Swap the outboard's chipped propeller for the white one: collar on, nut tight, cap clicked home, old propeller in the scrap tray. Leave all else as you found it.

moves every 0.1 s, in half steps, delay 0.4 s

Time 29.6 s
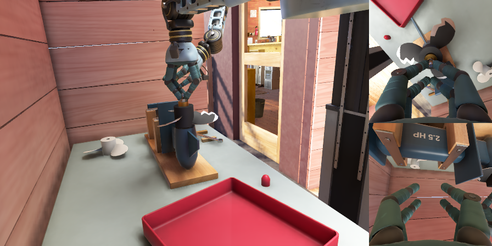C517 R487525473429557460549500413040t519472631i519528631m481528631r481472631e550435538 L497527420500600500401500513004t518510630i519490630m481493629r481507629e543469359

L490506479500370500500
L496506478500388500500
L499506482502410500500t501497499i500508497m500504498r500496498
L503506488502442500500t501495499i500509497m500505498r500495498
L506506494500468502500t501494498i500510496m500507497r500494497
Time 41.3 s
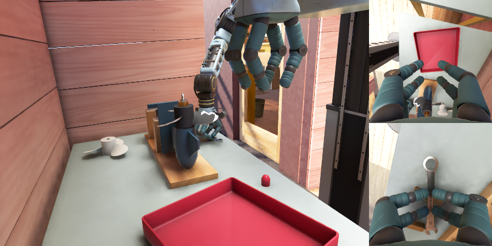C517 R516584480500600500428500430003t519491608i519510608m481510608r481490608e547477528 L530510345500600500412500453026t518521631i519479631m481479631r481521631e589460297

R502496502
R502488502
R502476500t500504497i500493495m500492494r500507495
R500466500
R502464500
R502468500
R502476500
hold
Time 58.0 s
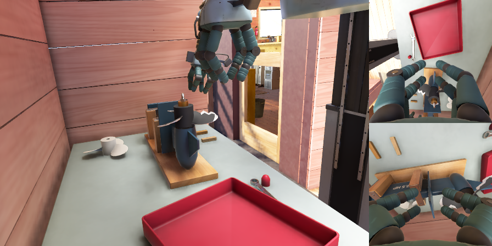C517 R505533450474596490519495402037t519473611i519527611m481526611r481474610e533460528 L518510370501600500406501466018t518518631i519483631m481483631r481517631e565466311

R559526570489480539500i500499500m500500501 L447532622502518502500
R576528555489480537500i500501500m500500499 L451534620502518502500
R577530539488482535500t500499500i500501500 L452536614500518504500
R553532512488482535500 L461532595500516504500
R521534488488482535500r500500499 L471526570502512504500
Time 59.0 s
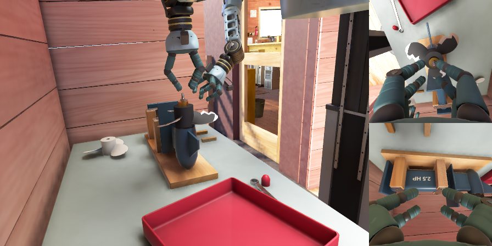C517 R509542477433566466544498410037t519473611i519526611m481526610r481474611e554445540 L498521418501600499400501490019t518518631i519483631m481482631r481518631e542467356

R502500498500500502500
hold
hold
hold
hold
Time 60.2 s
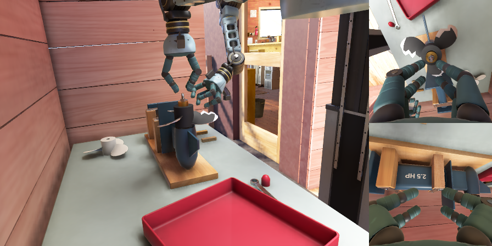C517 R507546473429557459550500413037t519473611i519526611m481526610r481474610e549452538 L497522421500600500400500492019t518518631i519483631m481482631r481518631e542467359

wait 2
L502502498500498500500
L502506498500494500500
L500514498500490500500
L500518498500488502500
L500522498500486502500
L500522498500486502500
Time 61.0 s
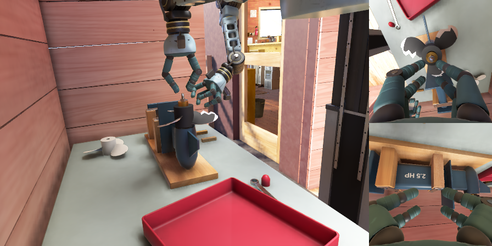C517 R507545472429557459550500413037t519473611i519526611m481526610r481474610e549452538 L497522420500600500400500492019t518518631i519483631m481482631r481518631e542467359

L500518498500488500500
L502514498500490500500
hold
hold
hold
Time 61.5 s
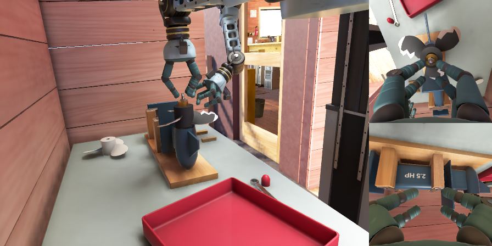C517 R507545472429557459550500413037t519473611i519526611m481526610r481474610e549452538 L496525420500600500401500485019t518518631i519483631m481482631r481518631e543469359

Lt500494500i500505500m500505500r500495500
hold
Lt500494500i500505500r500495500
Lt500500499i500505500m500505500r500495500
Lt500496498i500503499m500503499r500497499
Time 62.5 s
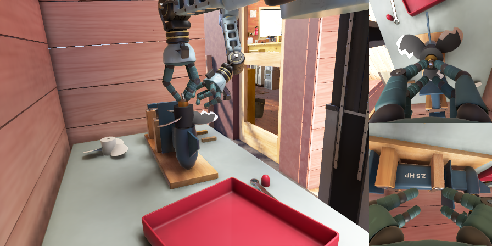C517 R507545472429557459550500413037t519473611i519526611m481526610r481474610e549452538 L496528420500600500402500479009t518514631i519488631m481489630r481511631e543470360

L504506498
Lr500499500
L504506500
hold
hold
hold
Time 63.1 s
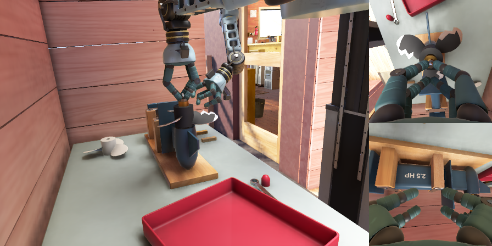C517 R507545472429557459550500413037t519473611i519526611m481526610r481474610e549452538 L496528420500600500402500479005t518511630i519490629m481493629r481507629e543470360

L504504498502498500500t500495499m500501499r500499499
L504504498502494500500i500504499
L502504498500488500500
L500504498500482500500
L500504498500472500500
L498504496502464500500
L498504494502454500500
L498504494502448500500e500500500
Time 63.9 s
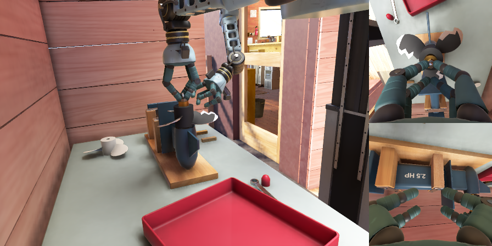C517 R507545472429557459550500413037t519473611i519526611m481526610r481474610e549452538 L496528420500600500403500477006t518512631i519490629m481493629r481507629e543470360

L495504492500440500500
L495504492500434500500
L495504490500428500500
L495504488500422500500
L497504486500416500500
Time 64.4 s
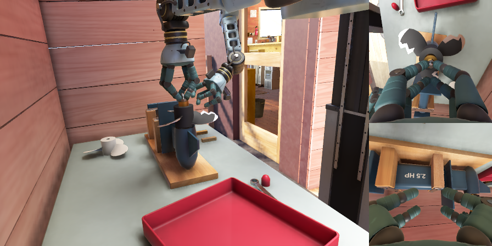C517 R507545472429557459550500413037t519473611i519526611m481526610r481474610e549452538 L495528420500600500411500454006t518512631i519489630m481493629r481507629e543470360

L497504486500410500500
L499504484500402500500
L501504482500398502500
L503504482500402502500
L503504484500412502500
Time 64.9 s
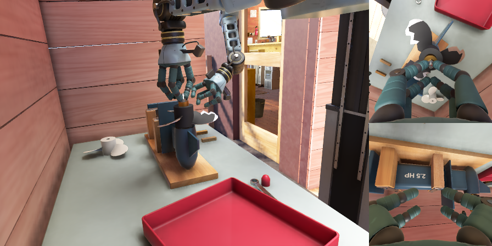C517 R507545472429557459550500413037t519473611i519526611m481526610r481474610e549452538 L493528418500600500444500417006t518512631i519489630m481493629r481507629e544471361

L505504490500438500500
hold
hold
L504504498
hold
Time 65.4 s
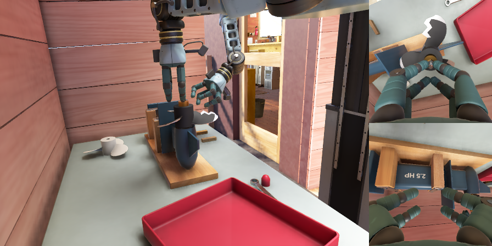C517 R507545472429557459550500413037t519473611i519526611m481526610r481474610e549451538 L492528415500600500500500400006t518511631i519489630m481493629r481507629e545474360

hold
Rt500499502i500502502m500502503r500498503
Rt500490511i500510511m500511512r500489512
Rt500477518i500525519m500525519r500475519
Rt500469517i500533517m500533517r500467517
Rt500474509i500528510m500528510r500472510
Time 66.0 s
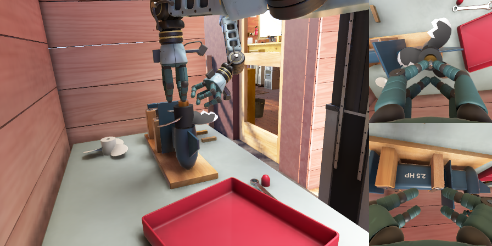C517 R507545472429557459550500413037t519473611i519527611m481526610r481474610e549451538 L492528414500600500520500402006t518511630i519489630m481493629r481507629e545475359

Rt500486503i500517503r500483503
Rt500492500i500508500m500509500r500492500
Rm500504500
hold
Rt500512500i500487500m500488500r500512500 L504504498500488502500
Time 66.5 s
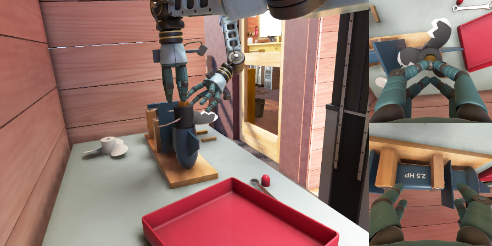C517 R507545472429557459550500413105t519439631i519561631m481560631r481439631e549452538 L492528414501600500520500402006t518511630i519489630m481493629r481507629e545475359

Ri500487500m500488500 L506504494500466502500i499506498
Rt500510500i500488500m500489500r500511500 L507504489500436500500i499506498
Rt500510499i500489499m500490499r500511499 L511504483500404500500i499506498e509516489
Rt500510500i500488500m500489500r500511500 L515504483500378500500i499506498
Rt500511500i500488500m500489500r500511500 L519504483500364500500i499506498
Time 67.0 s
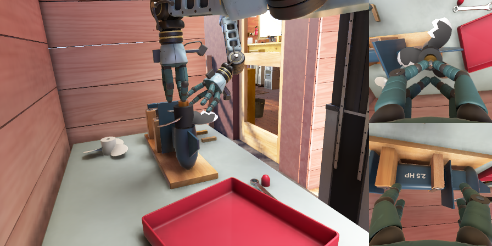C517 R507545472429557459550500413102t519441632i519559631m481560632r481440632e549451538 L492528414500600500523500403006t518511630i519489630m481493629r481507629e545475359

Rt500511500i500487500m500488500r500512500 L523504484500360500500i499506498
Rt500511500i500488500m500489500r500512500 L525504488498358500500i499506498
Rt500511500i500488500m500489500r500512500 L526504492498358500500i499506498
Rt500506500i500495500m500489500r500510500 L528504498498358500500
Rt500505500i500495500m500495500r500505500 L526506502498358500500
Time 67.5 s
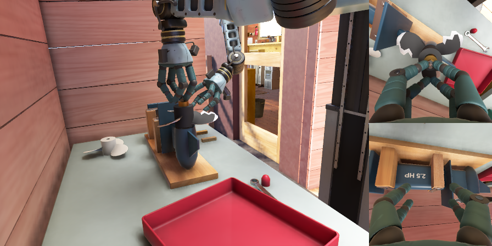C517 R507545472429557459550500413069t519457631i519542631m481544631r481456631e549451538 L494528412500600500581500442006t518511630i519489630m481493629r481507629e547478357

Rt500504500m500495500r500504500 L527506506498356500500e526534522
Rt500506499i500491499m500493499r500508499 L525506510498356498500e520526523
Rt500501500i500499500m500498500r500502500 L521504515500356498500e511514515
Rt500500499m500499500 L517504517500358498500e501502508
Rt500499500 L513506519500358498500e497498510
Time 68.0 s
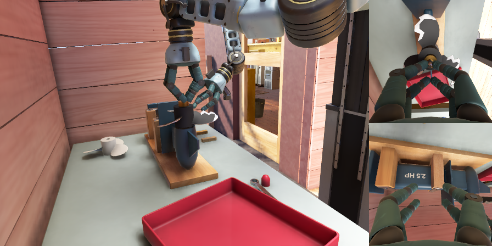C517 R507545472429557459550500413045t519469631i519530631m481531631r481470631e549451538 L498527411500600501594500535005t518510630i519489630m481493629r481507629e553486358

L509506519498370498500t501497499i499507498e499500518
Rr500499500 L505506516498390498500i499507498
L503504512498420498500t500499500i499503499
L502500506500454500500t499500500i500499500m500501500r500501500
L502500500500490500500t499502500i500498500m500498500r500502500
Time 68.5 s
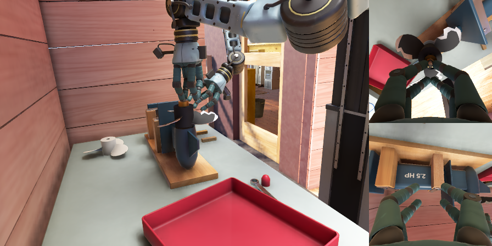C517 R507545472429557459550500413040t519472631i519528631m481528631r481473631e549452538 L502527414500600501523499597005t518510630i519489630m481493629r481507629e555489361

L504500494500526500500t500504500i500496500m500495500r500504500
L505500486500564500500r500504500
L503500480500602500500
L498498476500628500500m500498501
L494498476500642500500t500502500i500499501m500497501r500503501e477468460
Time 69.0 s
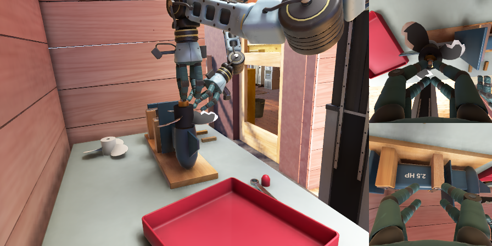C517 R507545472429557459550500413040t519472631i519528631m481528631r481472631e550452538 L502527416500600500483500599009t518512630i519487630m481492629r481509629e555489364

L488498479502646500500m500496502r500504502e475462464
L485500481500648498500i500499501m500496501r500504502e476460470
L483500485500648498500m500497501r500503501
L479498487500648500500
L479498493502648500500r500502500
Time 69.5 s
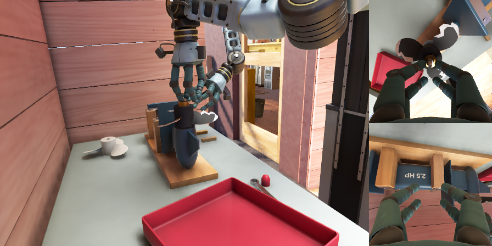C517 R507545472429557459550500413040t519472631i519528631m481528631r481472631e550452538 L501527413499600500555501583016t518516631i519484630m481487630r481513629e553487358

L478498500502648500500
L478498506502648500500m500499500
L481498509502650500500
L483498513500650500500
L487498517500650500500e483466519
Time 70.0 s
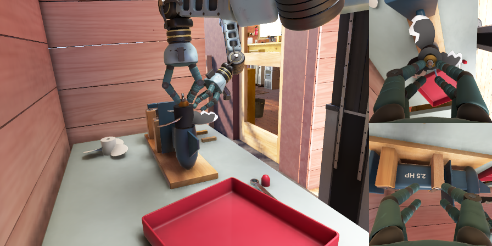C517 R507545472429557459550500413040t519472631i519528631m481528631r481472631e550452538 L497528411500600500600500495017t518517631i519483631m481484631r481517631e548479354

L491498521500648500500e485468521
L496498522502648500500e487472521
L502498522502648500500e489476519
L506498524502650502500
L512498521500650502500
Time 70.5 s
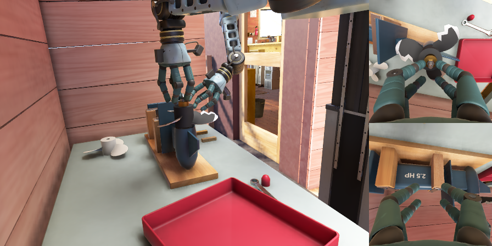C517 R507545472429557459550500413040t519472631i519528631m481528631r481472631e550452538 L493528413500600500546500411017t518517631i519483631m481483631r481517631e545473356

L515498519500648502500
L519498517500648500500
L523500512500648500500
L525500508500650500500
L526498502500650500500e495486488
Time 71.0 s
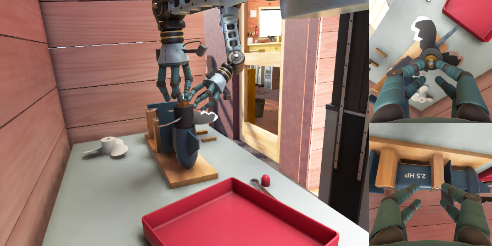C517 R507545472429557459550500413040t519472631i519528631m481528631r481472631e549452538 L493527418500600500447500415017t518517631i519483631m481483631r481517631e543468359

L526498498500636500500t500496500i500505500m500504500r500496500e495482484
L522498494500614500500e497486484
L516498495502582500500t500496500m500504500r500496500
Lt500496500i500504500m500504500r500496500
Lt500501500m500504500r500496500
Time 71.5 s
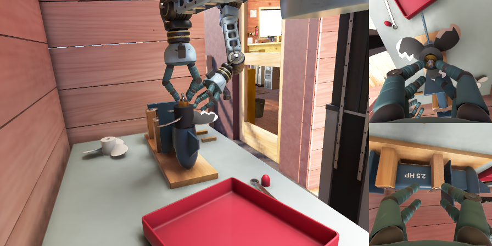C517 R507545472429557459550500413040t519472631i519528631m481528631r481472631e549452538 L497527420500600500400500502017t518517631i519483631m481483631r481517631e542466359

L504500498500506500500t500497499i500506498m500505499r500495499
Lt500490495i500516492m500514493r500486493
Lt500483492i500525486m500522487r500478487
L502500498500496500500t500485493i500522488m500518490r500482490
L500500500500478500500t500490496i500516492m500512494r500488494
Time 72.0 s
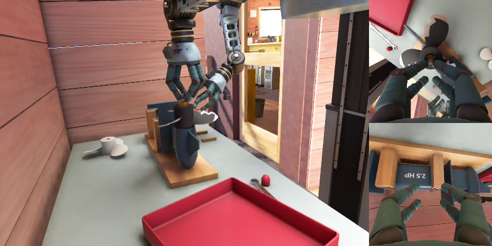C517 R507545472429557459550500413040t519472631i519528631m481528631r481472631e549451538 L499527420500600500411500545010t519513631i519488631m481489631r481511631e541464356

L494502502500452500500t500489496i500517492m500513494r500487494
L488502503500414500500t500490496i500516492m500512494r500488494
L484504501500384500500i500515493m500511494r500489494
L480506497500362500500
L479506491500354500500t500491497i500514494m500510495r500490495
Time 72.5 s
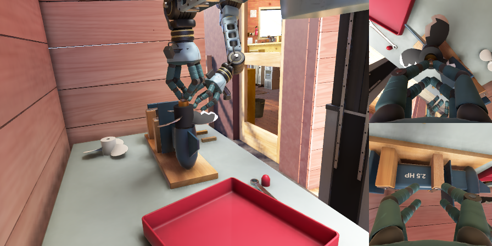C517 R507545472429557459550500413040t519472631i519528631m481528631r481472631e549452538 L499527420500600500408500540002t519510629i519492629m481495628r481506628e541464356

L481508487500350500500e503510512
L483508483500350500500i500513494
L486508477500348500500i500512495r500491496
L492508474500348500500
L498508472500348500500
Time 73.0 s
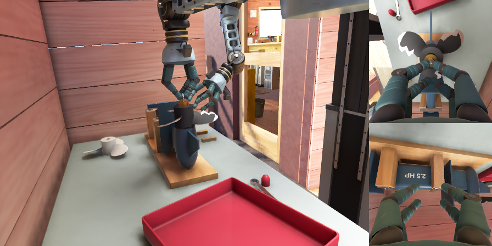C517 R507545472429557459550500413040t519472631i519528631m481528631r481472631e549452538 L495527420500600500408500460001t518510630i519492629m481495628r481506628e542466360

L504508470500348502500
L508508471500348502500e511522479
L512508473500348502500i500513494
L518508477500350500500
L522508478500350500500
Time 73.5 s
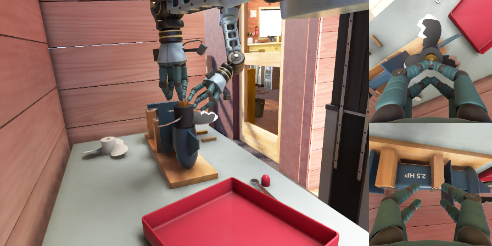C517 R507545472429557459550500413040t519472631i519528631m481528631r481472631e549452538 L492527416501600500488500401000t517508629i519492629m481495628r481506629e543469360

L525510484500350500500
L529510488498348500500
L530510494498348500500e520536495
L530510498498350498500
L530510504500350498500
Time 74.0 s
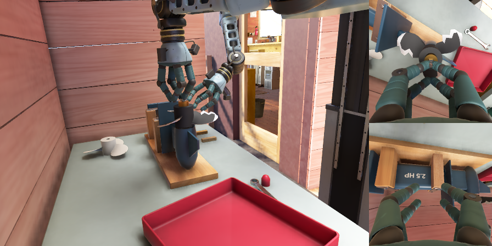C517 R507545472429557459550500413040t519472631i519528631m481528631r481472631e549452538 L494527412500600501579500439000t517508629i519493629m481495628r481506629e545473355

L529510508500350498500
L527510514498350498500
L523510518498350498500
L518510521498350498500e521530541
L514510523500352498500e519526543
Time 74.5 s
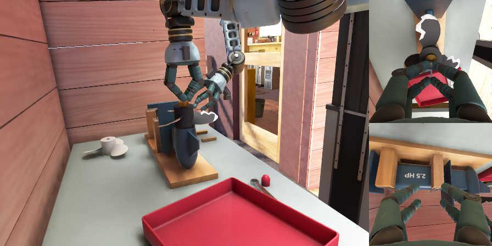C517 R507545472429557459550500413040t519472631i519528631m481528631r481472631e550452538 L498527411499600501593500537000t518508629i519493629m481495628r481506629e549480354

L508510522500372498500
L505510518500398498500i500512495m500509496
L503506510500436498500t501497499i500507497m500504498r500495498
L502504504500470498500t501504501i500497501m500495501r500504501
L504504498500510498500t501509502i500491502m500489503r500510503
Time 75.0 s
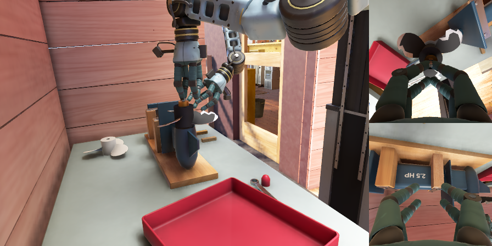C517 R507545472429557459550500413040t519472631i519528631m481528631r481472631e549452538 L501527415499600500516500599000t518508629i519493629m481495628r481506629e553487360

L503504492500544498500t500510502i500489502m500490502r500511502
L503504484500584498500t500510502i500488503
L500504478500614498500t500504500i500487503
L496502476502636498500t500501500i500490502e479472457
L492500476502644500500t500499499i500498500e477466460
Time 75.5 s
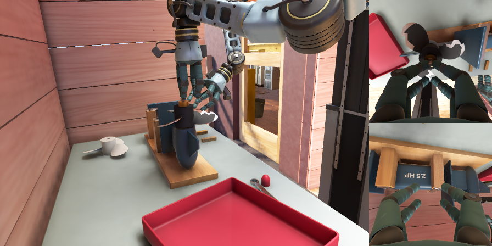C517 R507545472429557459550500413040t519472631i519528631m481528631r481472631e549452538 L502527416499600500483500599002t519510630i519492629m481490629r481509630e555489364

L488498479502648500500t500499500i500502500e475462466
L485498483500648500500t500499500i500504500e476462476
L481498487500648500500e477462484
L479498491500648500500e477462492
L478498496500648500500e478462498
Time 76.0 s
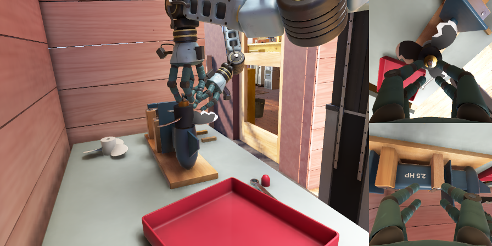C517 R507545472429557459550500413040t519472631i519528631m481528631r481472631e550452538 L501528412500600500563500577023t519518631i519479631m481483631r481518631e552485357

L478498502502650500500e478462506
L480500507502650500500
L483500511500650500500
L485498515500648500500
L489498519500648500500
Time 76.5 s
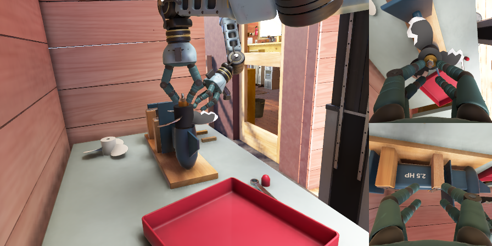C517 R507545472429557459550500413040t519472631i519528631m481528631r481472631e549451538 L496527411500600500599500485019t519517631i519482631m481483631r481518631e548478354

L494498523502648500500
L498498522502650500500
L504498524502650502500
L508498522500650502500e491478513
L514498521500648502500
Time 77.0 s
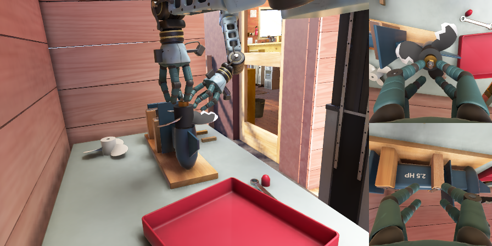C517 R507545472429557459550500413040t519472631i519528631m481528631r481472631e549451538 L493527414500600500537500407019t519517631i519483631m481483631r481518631e544472357

L517498519500648500500
L521498515500648500500
L525500510500648500500
L526498504500650500500
L526498500500646500500t500495500i500506500m500504500r500496500
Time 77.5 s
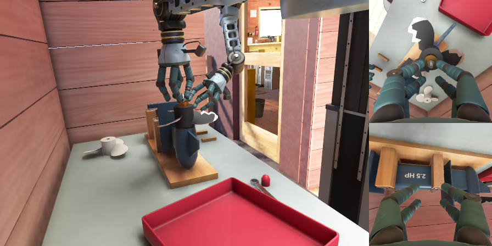C517 R507545472429557459550500413040t519472631i519528631m481528631r481472631e549452538 L493527418500600500439500421019t519517631i519483631m481483631r481518631e542468359

L524498496500626500500e497486484
L520500495500600500500t500495500i500506500m500504500r500496500
L512500495500562500500t500501500i500504500m500504500r500496500
Li500501499m500504500r500496500
L504500498500512500500t500496499i500506498m500503499r500497499
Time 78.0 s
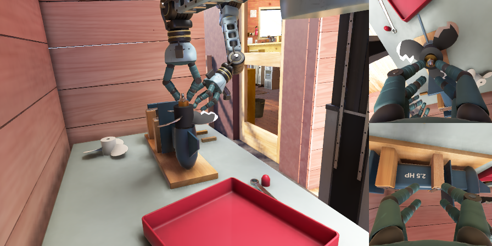C517 R507545472429557459550500413040t519472631i519528631m481528631r481472631e549452538 L497527420500600500400500502017t519516631i519484631m481484631r481517631e542466358

Lt500491497i500512495m500508496r500492496
Lt500487495i500518492m500513493r500487493
hold
R502500498 L500500498502488500500i500518492m500509496r500491496
L498500498502466500500t500491497i500517492m500508497r500492497
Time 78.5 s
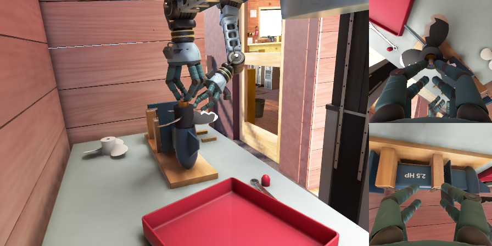C517 R507545472429557459550500413040t519472631i519528631m481528631r481472631e549452538 L499527420500600500411500545010t519514631i519488631m481490630r481511630e541464356

L492502501500432500500t500496499i500511496m500501500r500499500
L486502501500398500500i500509496
L482504497500372500500
L479506493500358500500
L479506489500352500500e503508514
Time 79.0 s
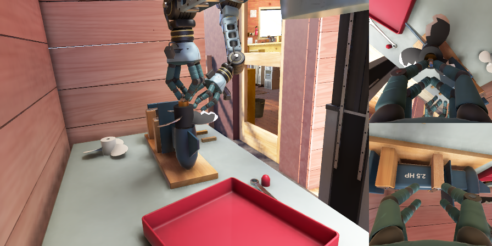C517 R507546472429557459550500413040t519472631i519528631m481528631r481472631e549452538 L499527420500600500407500536006t518512630i519489631m481494628r481506628e541464356

L483504485500350500500
L486504479500350500500t500492497i500511495m500504498r500496498
L490504475500348500500t500491497i500512495m500505498r500495498
L496504474500348500500t501490496i500514494m500506497r500494497
L500504472500348500500t501490496i500515494m500507497r500493497
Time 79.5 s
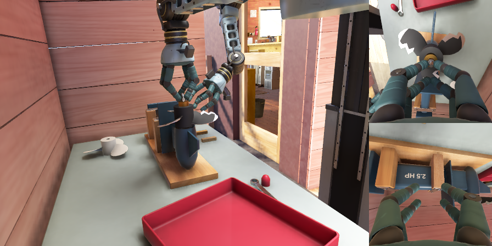C517 R507546472429557459550500413040t519472631i519528631m481528631r481472631e549452538 L494528420500600500413500451008t518513631i519489631m481494629r481507629e542466360

L506504473500350500500t501489496i499516493m500508496r500492496e509518483
L512504473500350500500
L518504477500350500500
L523504480500350500500
L525504484500350500500i499517492m500508496r500492496
